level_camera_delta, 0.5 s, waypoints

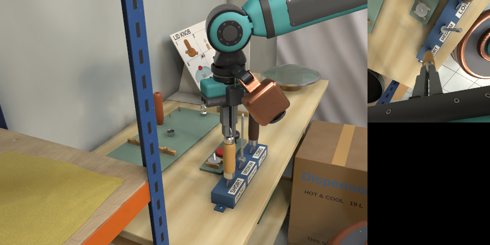R 78 366 700, 0 100 0, 96 0 27, 4. Camera 545, -3 44 90, 100 6 0

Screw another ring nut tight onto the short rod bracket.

R500500499500651501496
